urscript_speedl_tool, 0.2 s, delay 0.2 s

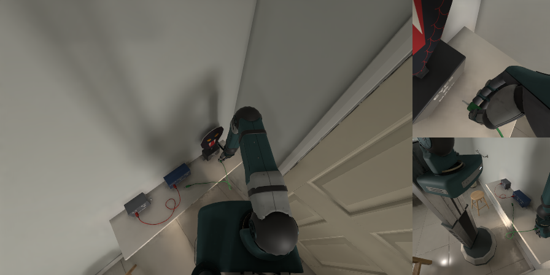R 103 981 522, -51 84 -15, 66 50 56, 8, tips 15 36 124, 21 59 125, 4 59 125. Base. Camera 1029, 0 81 59, 100 0 0

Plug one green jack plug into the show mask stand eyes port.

speedl(in_tool([0.053, 0.002, 0.014, -0.02, 0.03, -0.04]), a=5)
rq_move(255)
set_thumb([0.000, 0.000, 0.000])
set_index([0.000, 0.000, 0.000])
set_middle([0.000, 0.000, 0.000])
set_base([0.000, 0.000, 0.00])
